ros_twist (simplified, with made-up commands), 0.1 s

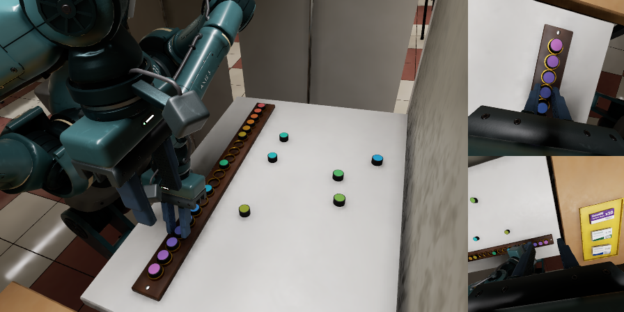R 400 -311 280, 0 0 -100, 0 -100 0, 44. L 289 -198 36, 0 -26 -96, -100 0 0, 22. Base. Camera 607 -492 532, -38 67 -63, 91 40 -12

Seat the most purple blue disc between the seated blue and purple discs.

right_twist: {linear: {x: 0.000, y: 0.000, z: 0.000}, angular: {x: 0.00, y: 0.00, z: 0.00}}
right_gripper: {position: 0.044}
left_twist: {linear: {x: 0.000, y: 0.000, z: 0.000}, angular: {x: 0.00, y: 0.00, z: 0.00}}
left_gripper: {position: 0.037}
cmd_vel: {linear: {x: 0.000, y: 0.000}, angular: {z: 0.00}}
